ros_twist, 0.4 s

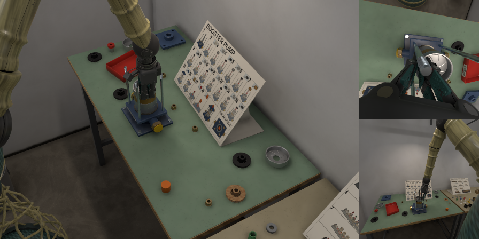R 627 -303 163, 8 11 -99, 64 75 14, 11. Base. Camera -225 -954 1112, 60 36 -71, 52 -86 0

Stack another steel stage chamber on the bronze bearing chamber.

twist: {linear: {x: 0.002, y: 0.001, z: -0.003}, angular: {x: -0.01, y: 0.00, z: 0.00}}
gripper: {position: 0.023}
cmd_vel: {linear: {x: 0.000, y: 0.000}, angular: {z: 0.000}}
